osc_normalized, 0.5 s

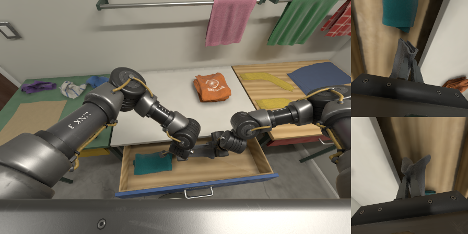R 420 -187 886, 35 14 -93, -93 -11 -36, 8. L 403 -31 886, 37 -5 -93, 93 10 36, 9. Base. Head 0 54. Camera 123 1 1554, 58 0 -81, 0 -100 0

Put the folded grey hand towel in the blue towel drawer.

[0.056, 0.020, -0.152, 0.041, -0.353, 0.006, 0.90, 0.062, 0.010, -0.145, 0.011, -0.276, -0.013, 0.89, 0.000, 0.000, 0.000, 0.000, 0.000]
